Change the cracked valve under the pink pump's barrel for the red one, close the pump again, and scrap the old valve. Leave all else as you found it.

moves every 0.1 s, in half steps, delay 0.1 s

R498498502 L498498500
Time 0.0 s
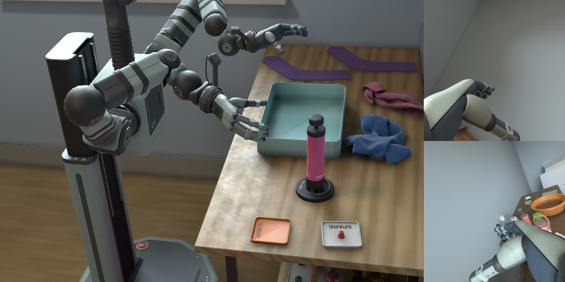C533 R516679557598521498495513401081t513490603i518589604m503590605r489590602e418664558 L546689683569508428431537438081t513510603i518411604m503411605r489410602e483674759

R498494502 L498494500
R498480500e502482500 L496480502e502482498
R498464500e502464498 L496464502e502464498
R496450502e502454500 L496450500e500452500
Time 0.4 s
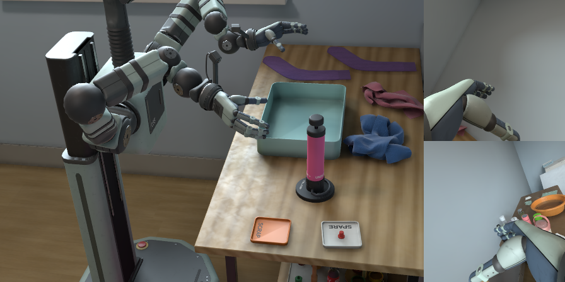C533 R516674557598521498495513401081t513490603i518589604m503590605r489590602e418660558 L546685683569508428431537438081t513510603i518411604m503411605r489410602e483671759

R496444502e500454502 L496444500e496454502
R498450502e500456502 L496450500e498458500
R498456500e502458500 L498456502e502460500
R498460500e502458498 L498462500e504460498
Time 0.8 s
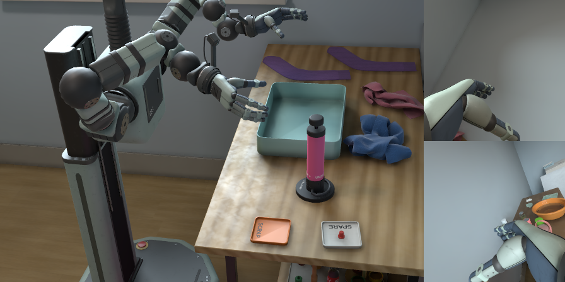C533 R516663557598522498495513401081t513490603i518589604m503590605r489590602e417650558 L546674683569508428431537438081t513510603i518411604m503411605r489410602e483661759

R498468500e504460498 L498470500e506460497
Re504474498 L498484500e506474497
hold
hold
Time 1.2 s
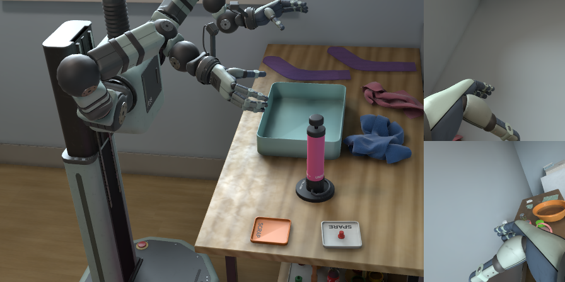C533 R516660557598522498495513401081t513490603i518589604m503590605r489590602e418645557 L546671683569509428431537438081t513510603i518411604m503411605r489410602e483656759

hold
hold
hold
B503492495
B507478485
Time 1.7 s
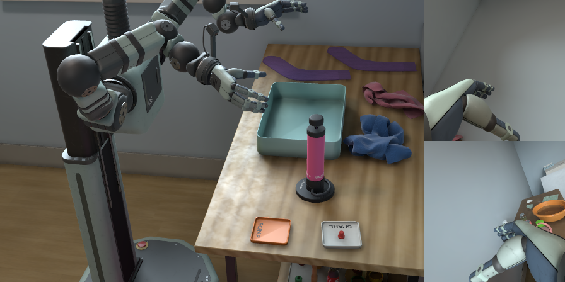C533 R516660557598522497495512401081t513490603i518589604m503590605r489590602e417645557 L546671682568508428430537439081t513510603i518411604m503411605r489410602e484656758

B511464477
B513459474
B512464477
B507478485
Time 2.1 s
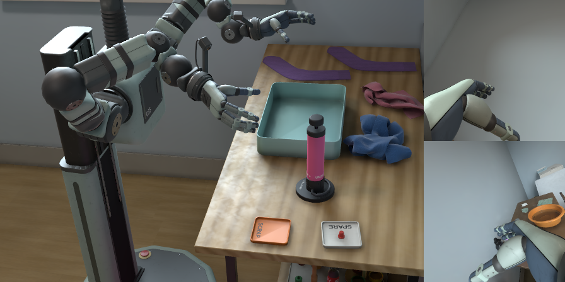C533 R509661530597522491487514402081t513490603i518589604m503590605r489590602e410645540 L548671653563509423426538444081t513510603i518411604m503411605r489410602e491655736

hold
hold
hold
hold
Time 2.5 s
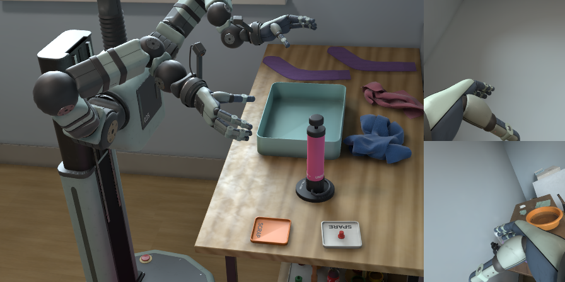C533 R508659533597521490487512402081t513490603i518589604m503590605r489590602e410644539 L548671655563508422426537444081t513510603i518411604m503411605r489410602e491656735

hold
hold
R496498500
hold
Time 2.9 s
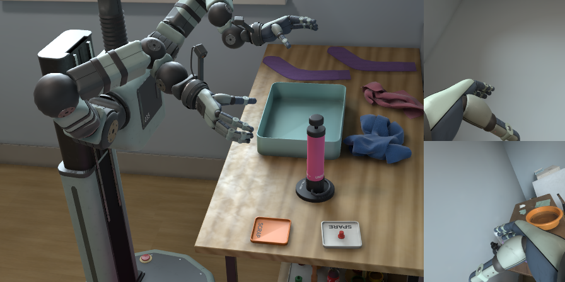C533 R508660529597522490487513402081t513490603i518589604m503590605r489590602e409645538 L548671652562509422426537444081t513510603i518411604m503411605r489410602e492656734

hold
hold
hold
Rt515507502i501506498m500503500
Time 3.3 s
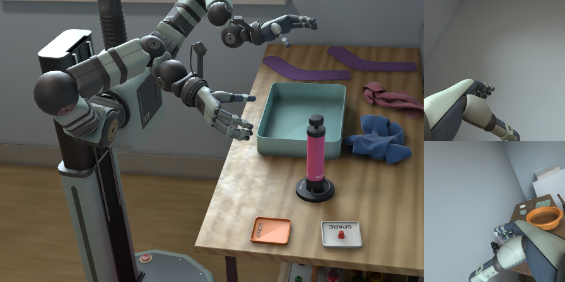C533 R508660530597522490487513402081t513490603i518589604m503590605r489590602e409645538 L548671652562509422426537444081t513510603i518411604m503411605r489410602e492656734

Rt540533497i502517491m500513497r499506498
Rt550559483i503524485m500527490r498518492
Rt534576466i504526479m500528488r497522488
Rt502570461m500525484r497523484
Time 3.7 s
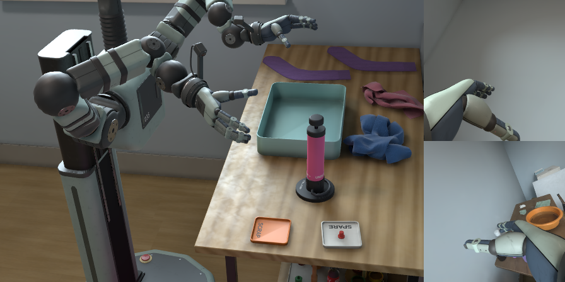C533 R508660530597522490487513402050t568552583i521613589m503617596r487608594e409645538 L548671652562509422426537444081t513510603i518411604m503411605r489410602e492656734

Rt485546473m500514490
Rt482522487i501503497m501506495r499505496
Rt491505499i497494506m500494505r500499501
Rt494490508i492468520m500462517r500480513
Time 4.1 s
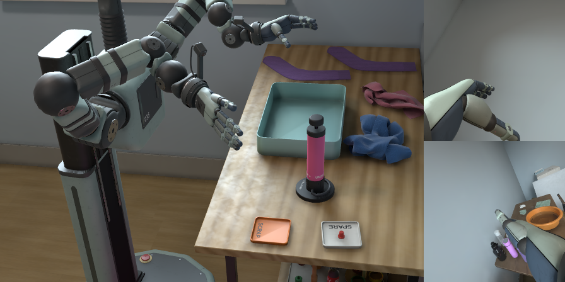C533 R508660530597522490487513402022t550584565i521615588m504623592r486616587e409645538 L548671652562509422426537444081t513510603i518411604m503411605r489410602e492656734

Rt491477511i493440522m500424503r503438510
Rt481466507i496432513m502420472r505420480
Rt474463497i499454502m502448460r505438459
Rt478472494m502481468r503473459
